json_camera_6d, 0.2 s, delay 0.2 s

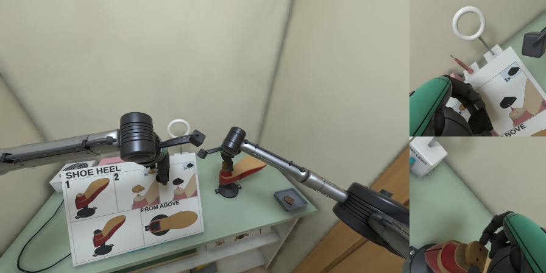R 100 122 592, 25 81 53, -19 -50 85, 19, tips 17 23 107, 17 70 108, 6 44 66, -10 42 58, -22 41 53. L -121 116 409, -1 86 51, 24 50 -83, 31, tips 16 -24 124, 23 -70 126, 6 -70 125, -10 -43 56, -22 -42 51. Base. Camera 1424, 1 -86 -51
{"right": {"position": [0.100, 0.122, 0.592], "rotation": [-0.950, 0.312, -0.030, -0.190, -0.496, 0.847], "gripper": 0.019, "thumb": [0.017, 0.023, 0.107], "index": [0.017, 0.070, 0.108], "middle": [0.006, 0.044, 0.066], "ring": [-0.010, 0.042, 0.058], "little": [-0.022, 0.041, 0.053]}, "left": {"position": [-0.121, 0.116, 0.409], "rotation": [0.970, -0.111, 0.216, 0.242, 0.496, -0.834], "gripper": 0.031, "thumb": [0.016, -0.024, 0.124], "index": [0.023, -0.070, 0.126], "middle": [0.006, -0.070, 0.125], "ring": [-0.010, -0.043, 0.056], "little": [-0.022, -0.042, 0.051]}, "base": [0.000, 0.000, 0.000]}

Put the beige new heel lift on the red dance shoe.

{"right": {"position": [0.098, 0.126, 0.594], "rotation": [-0.943, 0.328, -0.061, -0.224, -0.485, 0.846], "gripper": 0.017, "thumb": [0.017, 0.024, 0.106], "index": [0.017, 0.068, 0.107], "middle": [0.006, 0.045, 0.067], "ring": [-0.010, 0.042, 0.059], "little": [-0.021, 0.041, 0.053]}, "left": {"position": [-0.121, 0.116, 0.409], "rotation": [0.970, -0.111, 0.216, 0.242, 0.496, -0.834], "gripper": 0.016, "thumb": [0.016, -0.035, 0.122], "index": [0.023, -0.065, 0.124], "middle": [0.006, -0.065, 0.123], "ring": [-0.010, -0.043, 0.056], "little": [-0.022, -0.042, 0.051]}, "base": [0.000, 0.000, 0.000]}
